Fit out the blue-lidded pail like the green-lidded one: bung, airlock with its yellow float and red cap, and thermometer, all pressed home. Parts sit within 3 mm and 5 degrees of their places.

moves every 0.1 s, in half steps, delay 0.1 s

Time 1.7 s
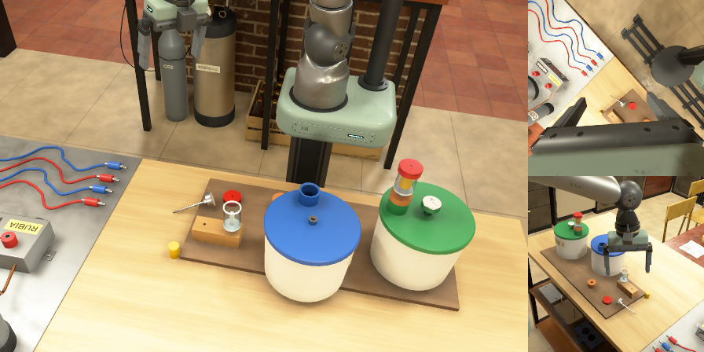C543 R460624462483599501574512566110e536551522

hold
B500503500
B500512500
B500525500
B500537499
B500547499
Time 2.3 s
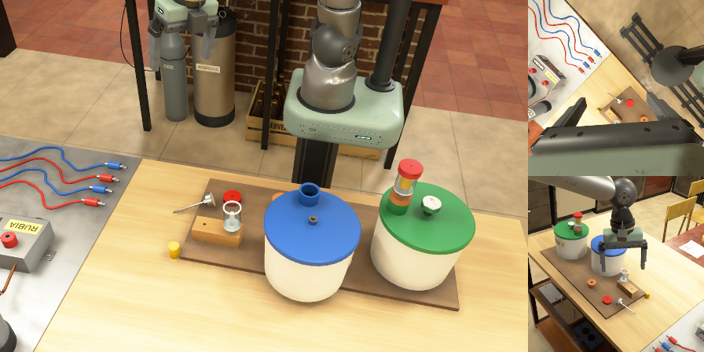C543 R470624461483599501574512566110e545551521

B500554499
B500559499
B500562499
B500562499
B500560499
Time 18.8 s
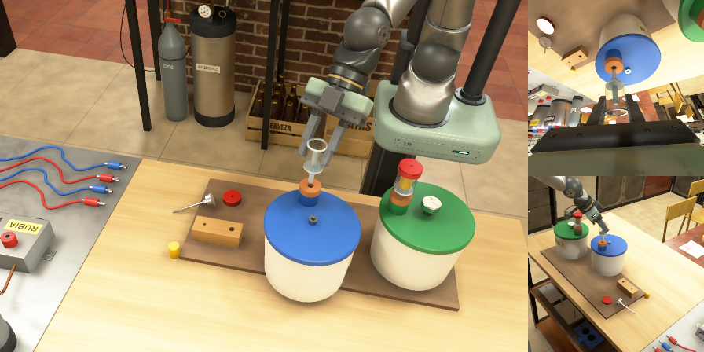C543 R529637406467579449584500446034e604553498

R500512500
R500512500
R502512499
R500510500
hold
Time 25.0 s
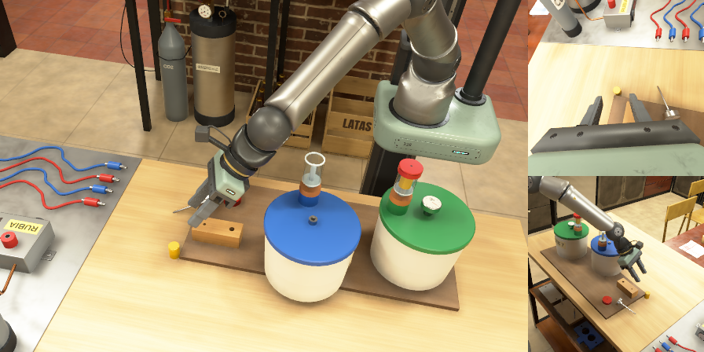C543 R473676405440579483484509598048e571583465

R472544486513488507500
R485530494
R495514498
hold
hold
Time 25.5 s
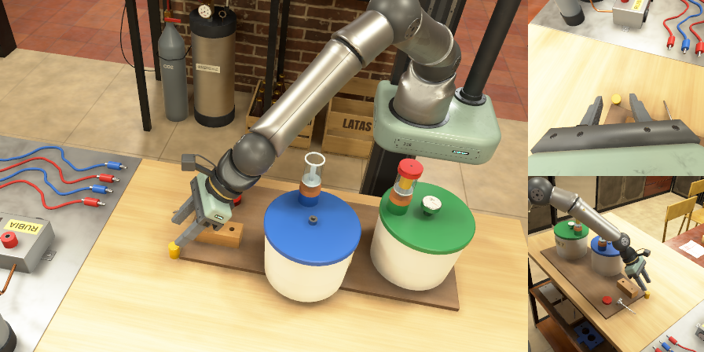C543 R468685402439578485476500597048e565593460

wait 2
R497508499
R492520498
R486532496
R484536495500498500500
R486530496
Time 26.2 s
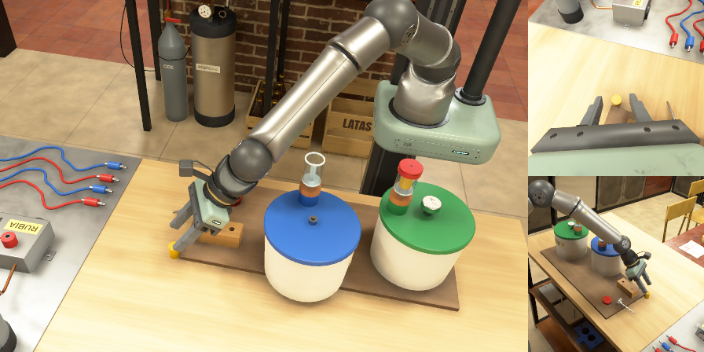C543 R466688402439578485476500597048e563596459

R489520497
hold
R500504500
R500500500500500500472
hold
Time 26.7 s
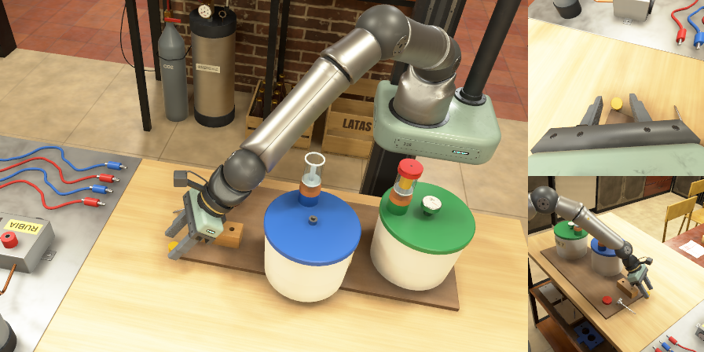C543 R464693401439578484475500597048e561601458

hold
R500500500500500500497
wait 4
R500488500
R503472501
R517450502500498500500
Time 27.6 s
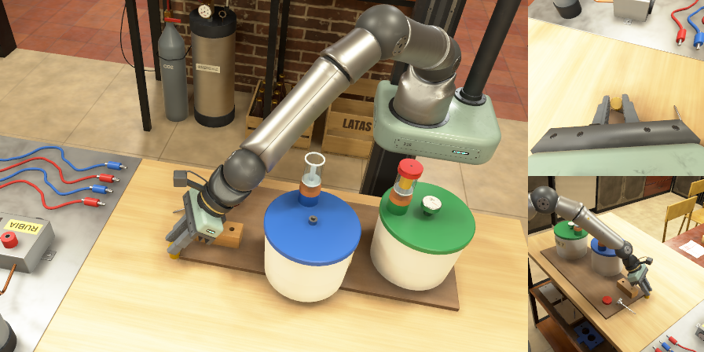C543 R464691401439578484475500597021e561599459

R533432502500496500500
R550416504500492500500
R559406506500490500500
R563400506500490500500e553422541
R565400505502490499500
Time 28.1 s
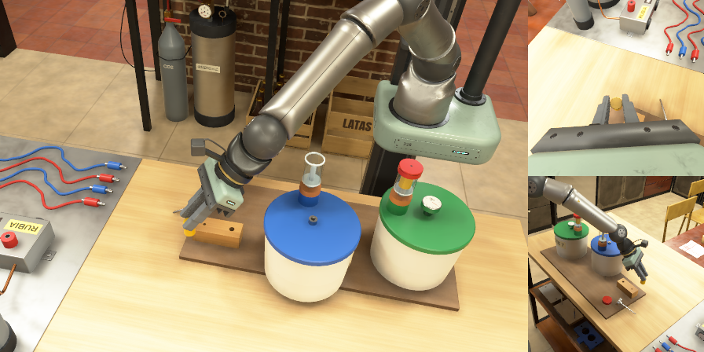C543 R476670402440577480469500595021e573579468

R565402505502490499500
R564404508500490500500
R570408506500490500500
R577414507502490499500
R587422508501490497500
